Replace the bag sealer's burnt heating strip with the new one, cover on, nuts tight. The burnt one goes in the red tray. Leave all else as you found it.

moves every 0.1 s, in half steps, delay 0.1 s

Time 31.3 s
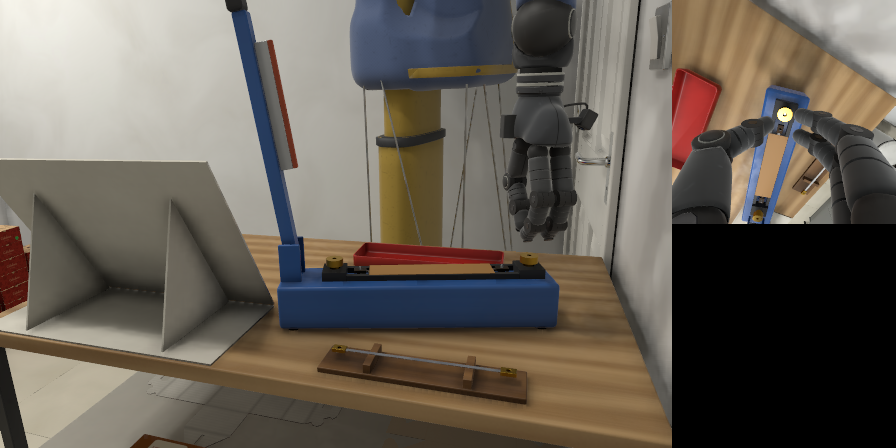C515 R569552431500600500512500401025t500476676i515523678m485523678e495426501

R499494504
hold
hold
hold
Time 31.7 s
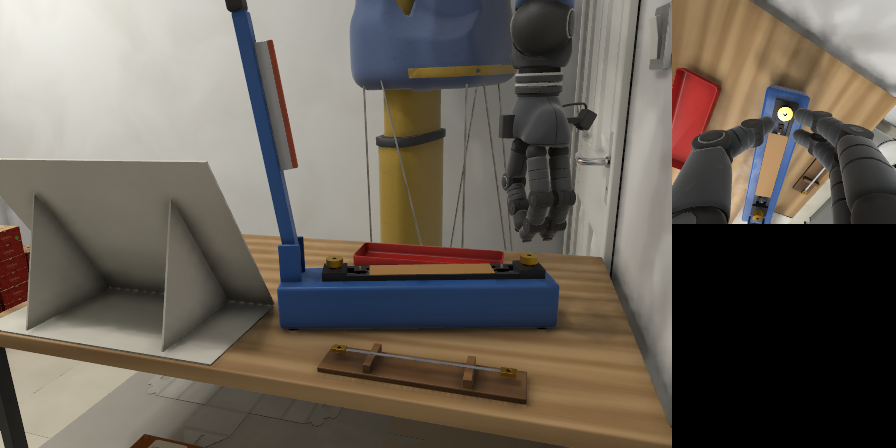C515 R569552431500600500512500401025t500476676i515523678m485523678e494426501

hold
hold
R503496506
hold
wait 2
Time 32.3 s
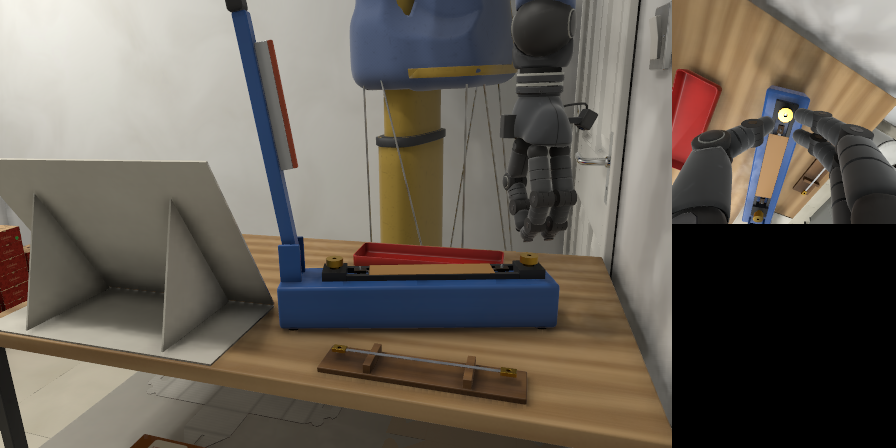C515 R569552432500600500512500401025t500476676i515523678m485523678e495426501

R500510506500498500500
R501524504
R501532504500498500500
R501534504
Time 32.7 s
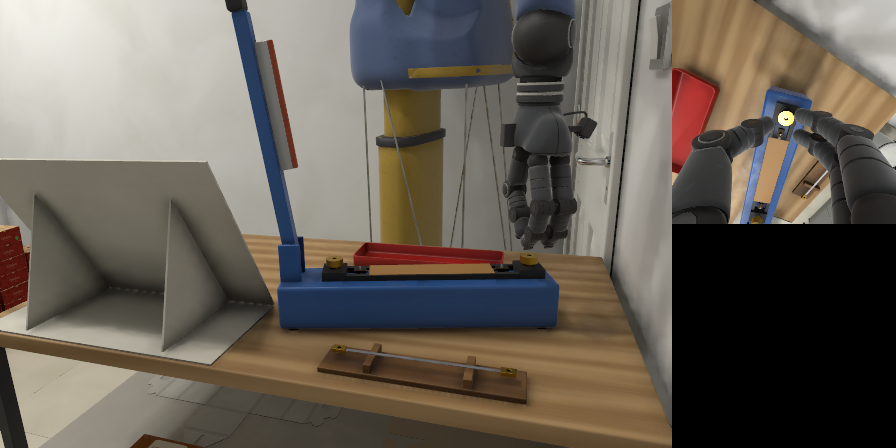C515 R569556432500600500513500401025t500476676i515523678m485523678e496426500

R500528506
R499518504t500504500i500496500m500496500
Rt500505500
Rt500505500i500495500m500496500
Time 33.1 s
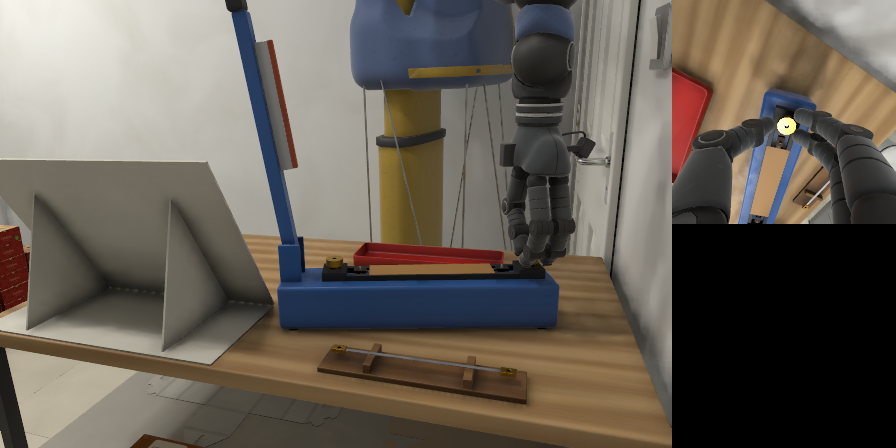C515 R569562432500600500513500401022t500477677i515521678m485522678e498427499

Rt500505500i500495500m500501500
Rt500505500i500495500m500501500
Rt500501500i500499500m500499500
Rt500507497i500495498m500493498
Rt500513494i500490496m500488496
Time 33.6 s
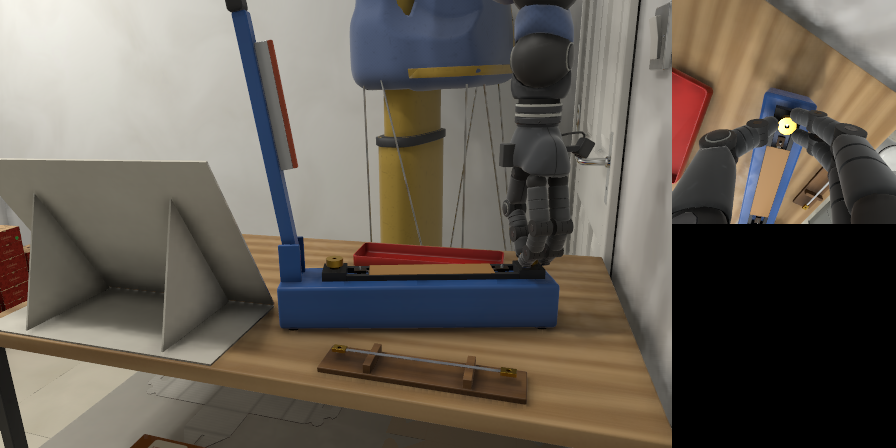C515 R569562432500600500513500401016t500481677i515518679m485521678e498427499

R500498503500498500500i500490496
R500496503500492500500t500513495m500489497
R500496503500482500500t500513495i500491497
R500496503499456499500
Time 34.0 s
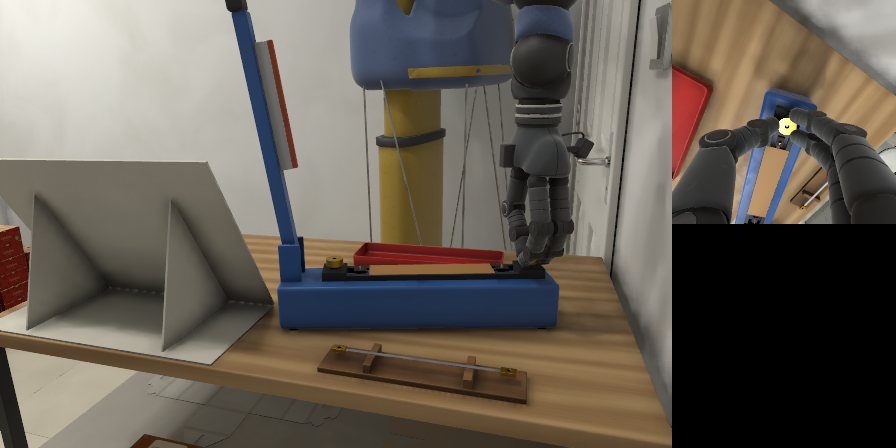C515 R569562432500600500518500402012t500483676i515516678m485519678e498427499

R499496501499430499500
R499496501500414500500t500514494i500491496
R499496501500406500500t500517493i500489496m500488496
R500496500500404500500t500519492i500487495m500486495
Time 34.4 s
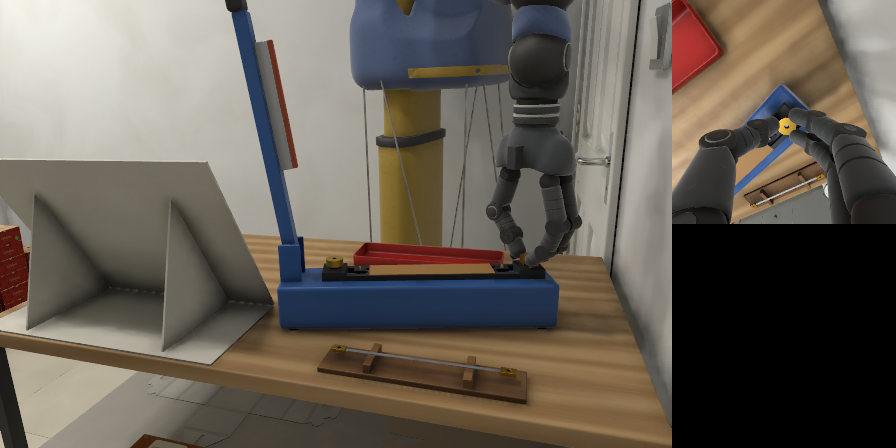C515 R569562432500600500566500425012t500483676i515515677m485519678e497427499

R501496501500404500500
R503496500500404500500i500488495
R503496500500404500500
R504496501500404500500
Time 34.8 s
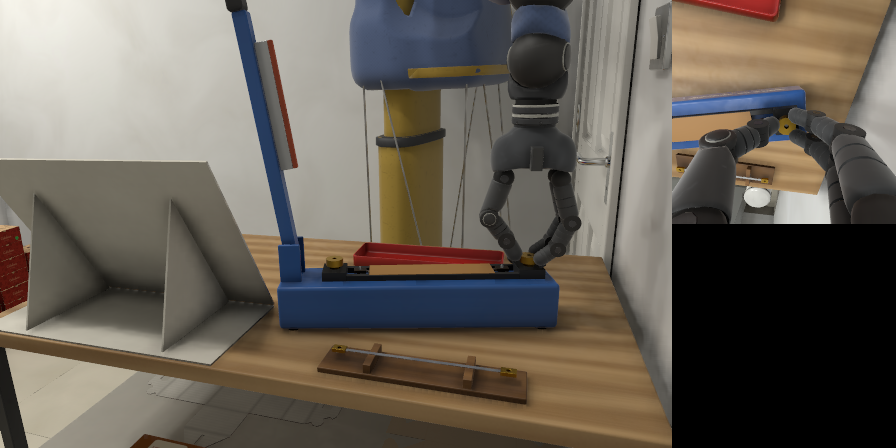C515 R568562432500600500599500487011t500483676i515515677m485518678e497427499

R504496501500402500500
R504496501500402500500
R506496503500404500500
R506496503500404500500
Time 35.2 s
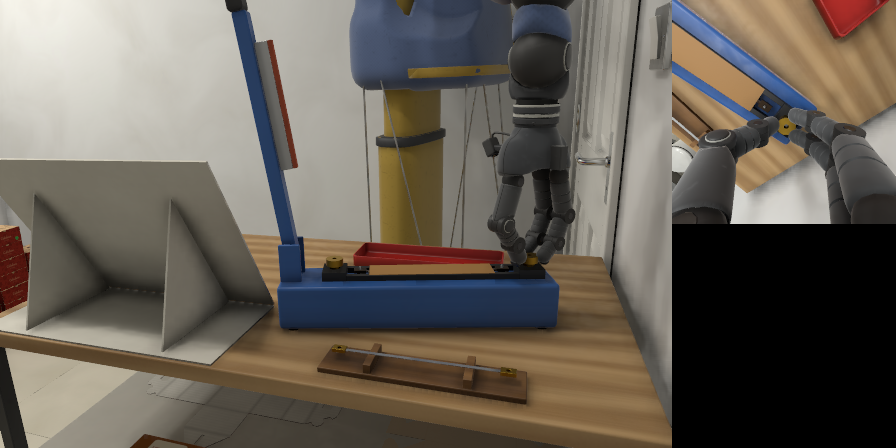C515 R568562431500600500587500549011t500482676i515515677m485518678e498428499

R507496504501404499500
R507496504501404499500
R508496506500404500500
R507496507499404499500
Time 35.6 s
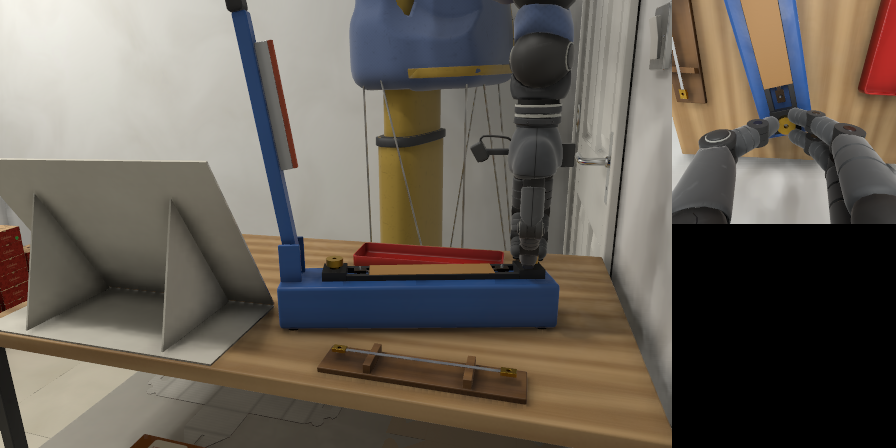C515 R568562430500600500524500597011t500482676i515514677m485517678e498428499

R507496507501402499500
R507496507501402499500
R508496509500404500500
R507496510500404500500
